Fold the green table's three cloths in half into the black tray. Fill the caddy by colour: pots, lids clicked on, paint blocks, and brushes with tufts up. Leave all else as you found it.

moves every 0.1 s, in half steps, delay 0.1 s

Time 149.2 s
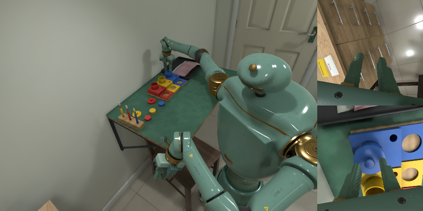C540 R498682573500600500584500446032e554637527 L480681348452587487584550523025e543653296

R479488456
R466490433
R459492416
R454494407e490510500
R453496408e483516498
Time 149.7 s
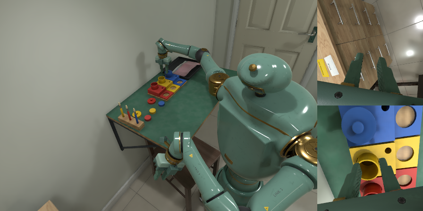C540 R489679554500600501584501446032e555638527 L480682348452587487584550523025e543653296

R453498412
R455500418
R458502422
R455504421
R453506422
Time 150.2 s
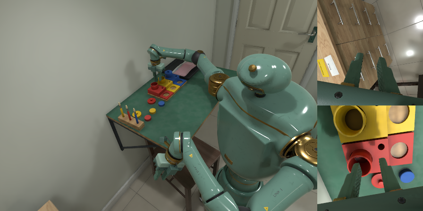C540 R476680532500600501584501446032e547640526 L480681348452587487584550523025e543653296

R453508422
R455508424
R455508424
R456510426
R454512427
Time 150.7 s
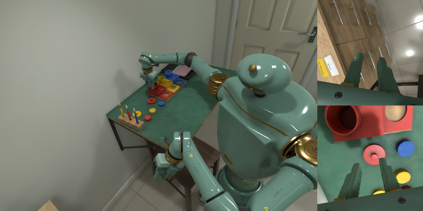C540 R463683512500600500584500446032e533640522 L480681348452587487584550523025e543653296

R455512428
R455514428
R454520430500500500500
R454524430
R456526433e449498466
